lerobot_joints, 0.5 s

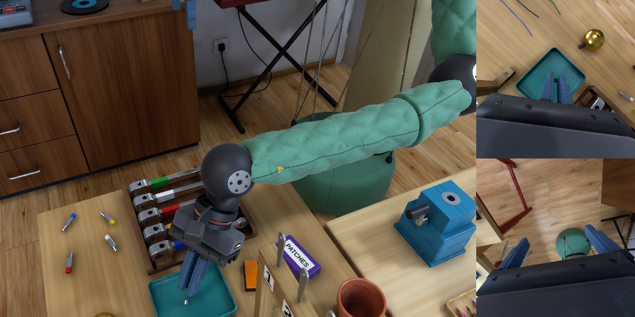R joints 68 17 -74 101 70 -102 79, 703 113 226, 0 0 -100, 0 -100 0, 110. L joints 33 48 -23 70 32 -63 36, 912 729 53, 48 30 -82, 53 -85 0, 8. Torso joints 745. Camera 976 1071 672, -29 -66 -69, -92 40 1
{"right_j1.pos": 68.2, "right_j2.pos": 17.0, "right_j3.pos": -74.4, "right_j4.pos": 101.0, "right_j5.pos": 70.4, "right_j6.pos": -102.0, "right_j7.pos": 79.0, "right_grip.pos": 100, "left_j1.pos": 32.6, "left_j2.pos": 47.5, "left_j3.pos": -23.1, "left_j4.pos": 69.9, "left_j5.pos": 31.9, "left_j6.pos": -62.6, "left_j7.pos": 36.1, "left_grip.pos": 7, "t1.pos": 745.1}

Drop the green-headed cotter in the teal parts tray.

{"right_j1.pos": 68.2, "right_j2.pos": 17.0, "right_j3.pos": -74.4, "right_j4.pos": 101.0, "right_j5.pos": 70.4, "right_j6.pos": -102.0, "right_j7.pos": 79.0, "right_grip.pos": 100, "left_j1.pos": 32.4, "left_j2.pos": 47.9, "left_j3.pos": -22.7, "left_j4.pos": 70.8, "left_j5.pos": 32.2, "left_j6.pos": -63.0, "left_j7.pos": 36.3, "left_grip.pos": 27, "t1.pos": 745.2}
